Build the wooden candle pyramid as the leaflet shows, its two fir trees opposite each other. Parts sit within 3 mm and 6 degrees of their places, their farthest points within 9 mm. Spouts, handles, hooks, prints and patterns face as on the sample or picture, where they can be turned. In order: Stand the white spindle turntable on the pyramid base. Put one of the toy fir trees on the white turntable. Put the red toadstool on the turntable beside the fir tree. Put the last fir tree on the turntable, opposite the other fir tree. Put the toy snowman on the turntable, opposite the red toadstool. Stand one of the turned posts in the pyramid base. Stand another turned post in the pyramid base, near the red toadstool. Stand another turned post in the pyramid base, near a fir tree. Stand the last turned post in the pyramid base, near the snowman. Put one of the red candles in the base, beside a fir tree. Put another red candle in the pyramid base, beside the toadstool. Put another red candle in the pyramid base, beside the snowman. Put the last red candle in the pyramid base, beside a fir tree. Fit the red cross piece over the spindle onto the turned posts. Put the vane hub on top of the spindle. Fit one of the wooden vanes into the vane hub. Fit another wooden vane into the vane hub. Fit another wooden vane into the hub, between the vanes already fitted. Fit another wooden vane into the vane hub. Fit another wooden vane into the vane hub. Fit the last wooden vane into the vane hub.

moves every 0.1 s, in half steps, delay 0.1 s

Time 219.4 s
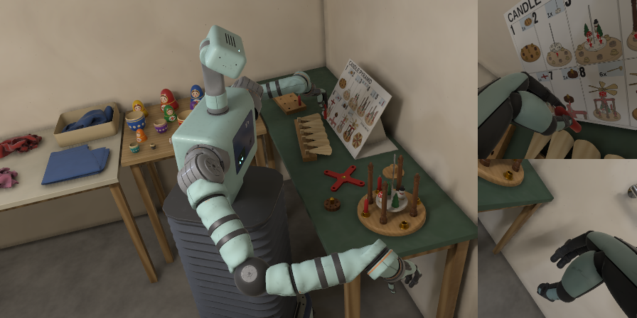C535 R568738426500600500590500543035t512515604i518563606m504563605e475701415 L558738671523597488441505420003t513472604i514451606m506462553e459706655

hold
hold
hold
hold
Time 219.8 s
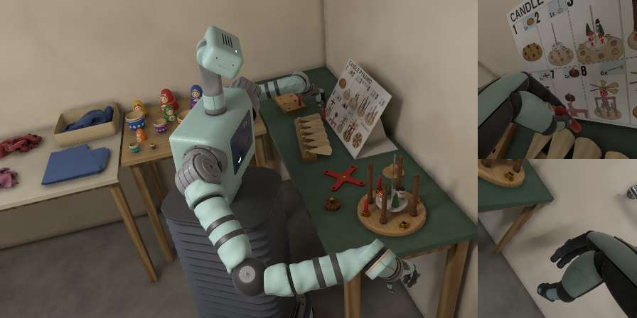C535 R568738426500600500590500543035t512515604i518563606m504563605e476701415 L558738672523596488441505419003t513472604i514451606m506462553e459706655

hold
L504490486t502489497
L514484470500502500500
L526478450500508500500
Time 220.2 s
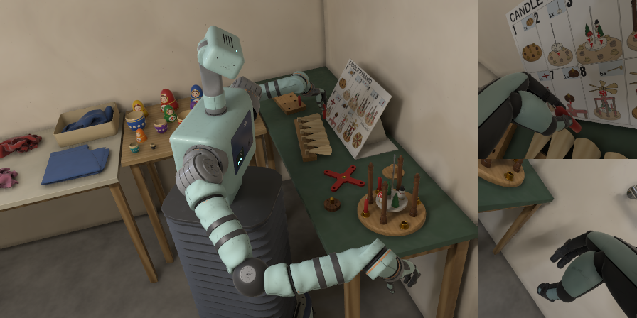C535 R568738426500600500590500543035t512515604i518563606m504563605e475701415 L558738670524596488441505419003t513472604i514451606m506462553e459706655

R500498500 L536472431500514500500
L542468419500522500500
L544468412500530500500
L542472410499536498500
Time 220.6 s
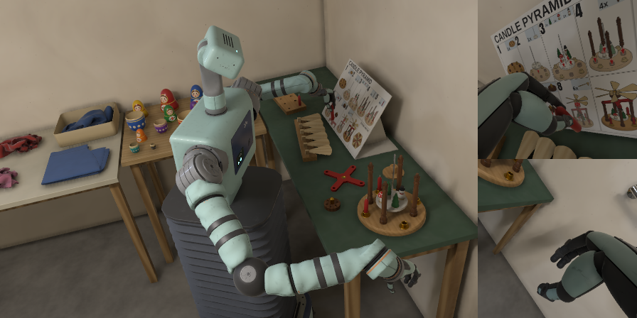C535 R568738426500600500590500543035t512515604i518563606m504563605e476701415 L567732654521597486431505428003t513472605i514451606m506462553e470704658

L544478409499540498500
L543484407499540498500
L544488406499540498500
L544492406497542500500
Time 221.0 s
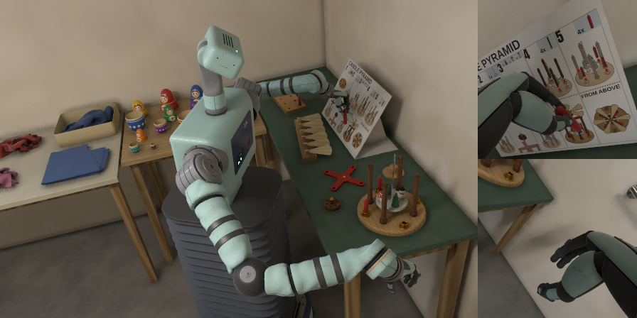C535 R568738426500600500590500543035t512515604i518563606m504563605e476701415 L577728634517597480413505451003t513472605i514451606m506462553e483702660

L544494406498540501500
L543498405499540498500
L543502405499540498500
L543504405499538498500e577512470
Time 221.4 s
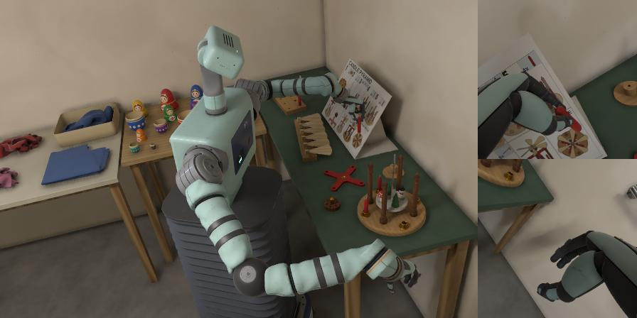C535 R568738426500600500590500543035t512515604i518563606m504563605e475701415 L587728613510597476402505479003t514472605i514451606m506462553e500701657

L543506405499538498500e576520460
L542508403497538500500e574524454
L542510403497538500500
L543512405499538498500
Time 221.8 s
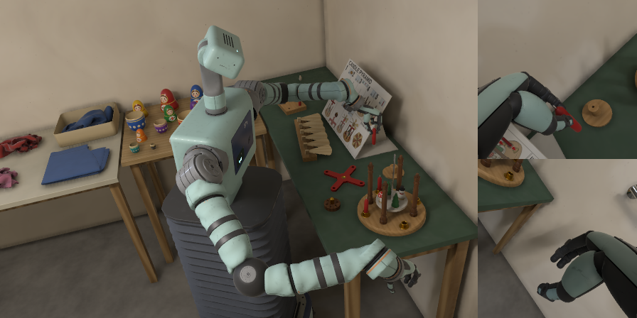C535 R568738426500600500590500543035t512515604i518563606m504563605e475701415 L596731592502596474400504507003t514472605i514451606m506462553e516705648

L543512405499538498500
L542512403499538498500
L539514403499538498500
L538516401499540498500
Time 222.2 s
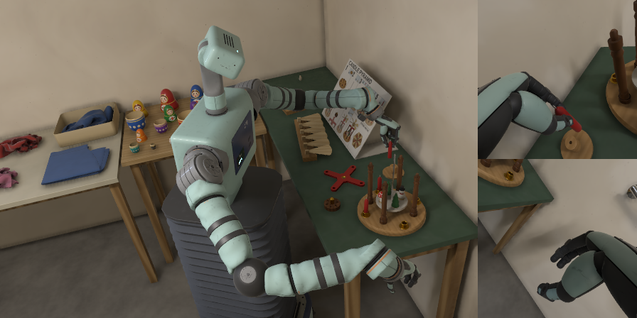C535 R568738426500600500590500543035t512515604i518563606m504563605e475701415 L606734571495597474407504535003t514472605i514451606m506462553e531709633

L538516401499542498500
L535518401499542498500e556506399
L530522402497542500500
L520530408497538500500
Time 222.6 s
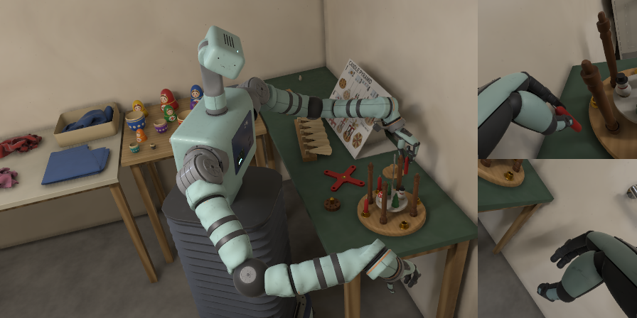C535 R568738426500600500590500543035t512515604i518563606m504563605e475701415 L614739550487596477422504562003t514472605i514451606m506462553e543709613

L508534418499528498500
L497530443500516497500
L490522469
L490510488
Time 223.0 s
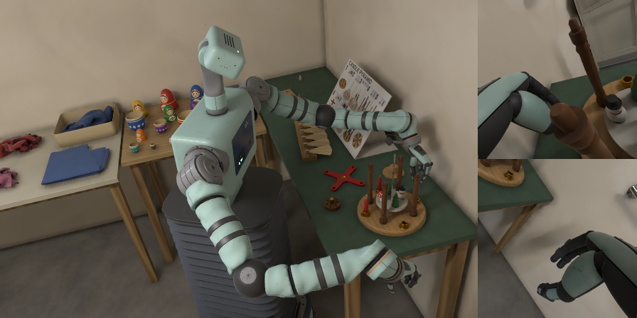C535 R568739426500600500590500543035t512515604i518563606m504563605e475701415 L616746535483596479435505575003t514472605i514451606m506462553e546710600

hold
L498498501
hold
hold
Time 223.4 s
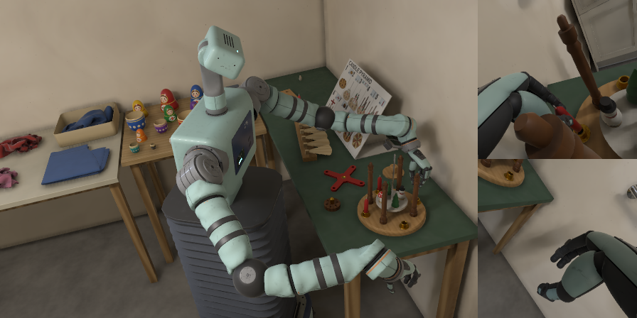C535 R568738426500600500590500543035t512515604i518563606m504563605e475701415 L615747534483596479434505575003t514472605i514451606m506462553e546710600

L499502498500504497500
L499506498502508496500
L499504498503504497500
L500504500
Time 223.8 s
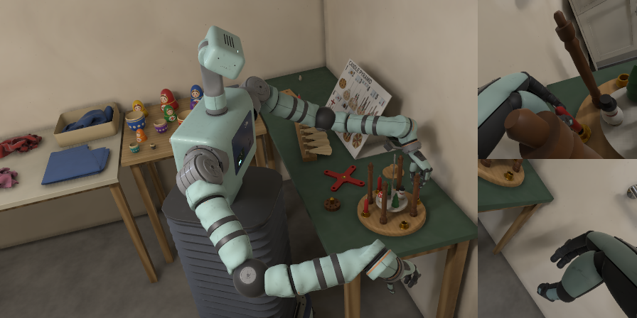C535 R568738426500600500590500543035t512515604i518563606m504563605e475701415 L615748533484597481437505577003t514472605i514451606m506462553e546710599

L498508501
L498510501
hold
L497500503
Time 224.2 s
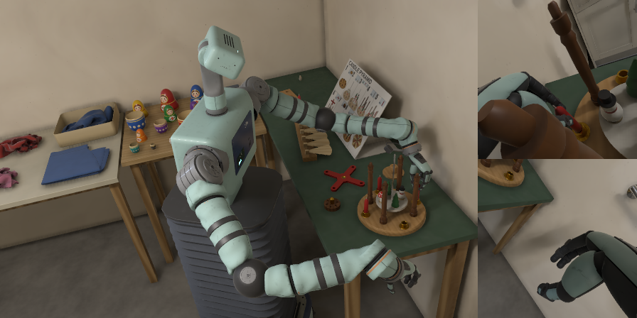C535 R568738426500600500590500543035t512515604i518563606m504563605e475701415 L615750533485597481437505577003t514472605i514451606m506462553e546710598

hold
hold
L498502501t501486495i502514494
L498506501t501487496i502513495
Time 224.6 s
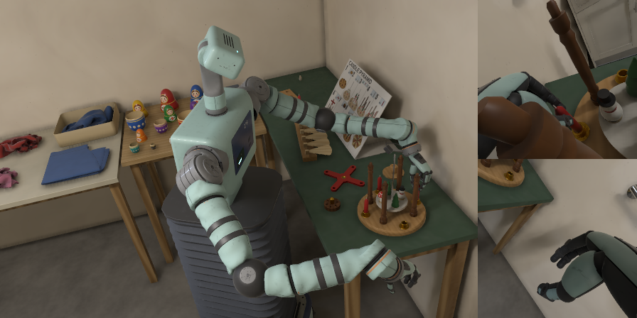C535 R568738426500600500590500543035t512515604i518563606m504563605e475701415 L615750533485597481437505577003t514472605i514451606m506462553e546711598

Lt500496499i501504499
Lt500501500i500499500
Lt500502500i500498500
Lt500502500i500498500
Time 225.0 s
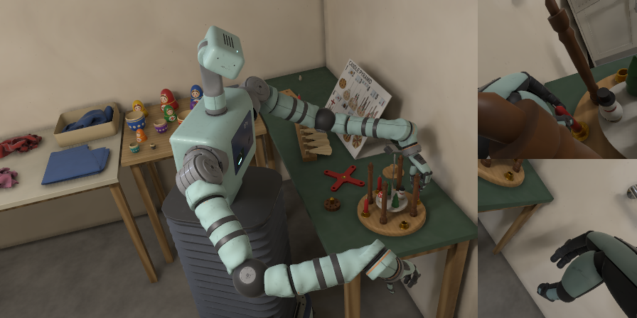C535 R568738426500600500590500543035t512515604i518563606m504563605e475701415 L615751533485597481437505577005t514473605i514450606m506462553e546711598

Lt500502500i500498500
Lt500504500i500495500m500500501
Lt499503500i499496500m500501504
Lt499501500m500501503
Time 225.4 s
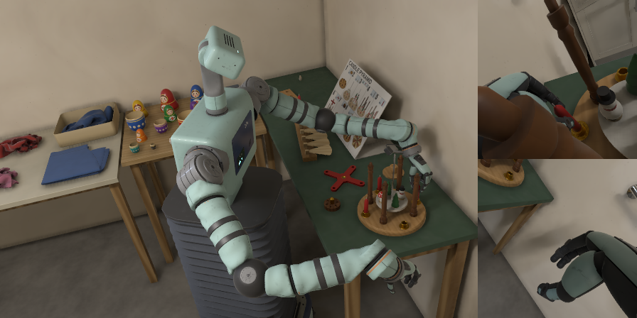C535 R568738426500600500590500543035t512515604i518563606m504563605e475701415 L615752533485597481437505577010t514477605i514447606m506462554e546711598

Lm500501506
L498496501
L498488501m500500504
L498478501t500496500i500504500m500500503
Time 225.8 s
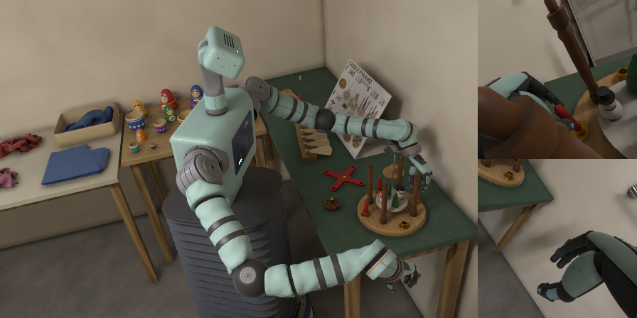C535 R568738426500600500590500543035t512515604i518563606m504563605e475701415 L615751533485597481437505577010t513477605i513445606m506464560e546711598

L498468501t500494500i501506500
L498462501t500494500i501507500
L498466501t500494500i501507500
L498476501t500494500i501507500
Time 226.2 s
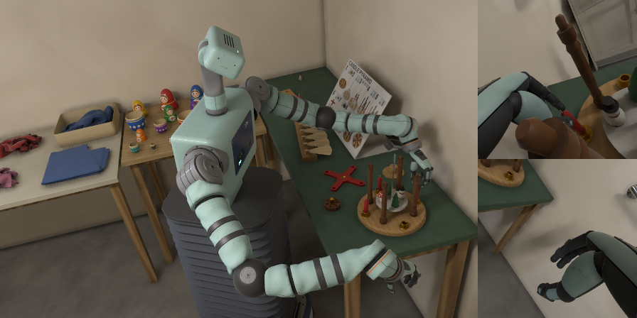C535 R568738426500600500590500543035t512515604i518563606m504563605e475701415 L616745533485597481437505577002t513472605i514451606m506464562e547708600

L498486501t500494500i501507499
L498494501t499494500i500505499
L498500501t500495498i501506498
L498502501t501487495i502513495m500500498
